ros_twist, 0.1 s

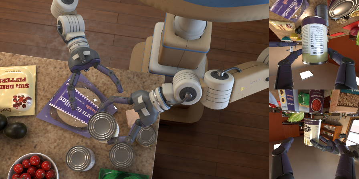R 386 -267 193, 87 50 0, -50 87 0, 120, tips 0 -69 146, 0 68 147. L 465 -223 224, 45 -79 -42, 87 50 0, 65, tips 0 44 146, 0 -38 146. Camera 561 -140 1000, -25 -3 -97, -15 99 1

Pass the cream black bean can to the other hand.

right_twist: {linear: {x: 0.000, y: 0.000, z: 0.000}, angular: {x: 0.00, y: 0.00, z: 0.00}}
right_gripper: {position: 0.121}
right_thumb: {thumb_x: 0.000, thumb_y: 0.000, thumb_z: 0.000}
right_index: {index_x: 0.000, index_y: 0.000, index_z: 0.000}
left_twist: {linear: {x: 0.000, y: 0.000, z: 0.000}, angular: {x: 0.00, y: 0.00, z: 0.00}}
left_gripper: {position: 0.050}
left_thumb: {thumb_x: 0.000, thumb_y: 0.000, thumb_z: 0.000}
left_index: {index_x: 0.000, index_y: 0.000, index_z: 0.000}
